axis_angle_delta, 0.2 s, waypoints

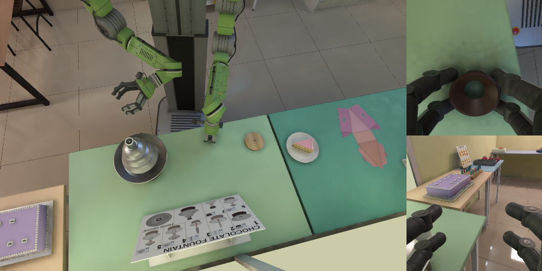R 330 -219 1009, 56 -81 -17, -82 -57 0, 70, tips 19 -43 146, 18 43 147, -18 42 146, -18 -43 147. L 374 158 795, 0 0 -100, -99 11 0, 35, tips 19 25 147, 18 -26 146, -18 -26 147, -18 26 146. Base. Camera 829 100 1820, -40 2 -92, -1 100 3

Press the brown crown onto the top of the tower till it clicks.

right position: 0.0 0.0 0.0; gripper: 7.0; thumb: 0.0 0.0 0.0; index: 0.0 0.0 0.0; middle: 0.0 0.0 0.0; ring: 0.0 0.0 0.0
left position: -0.1 0.1 0.0; rotation: 0.32 -0.94 -0.12 0.1; gripper: 3.2; thumb: 0.0 -0.2 0.0; index: 0.0 0.1 0.0; middle: 0.0 0.2 0.0; ring: 0.0 -0.1 0.0
base: 0.0 0.0 0.0
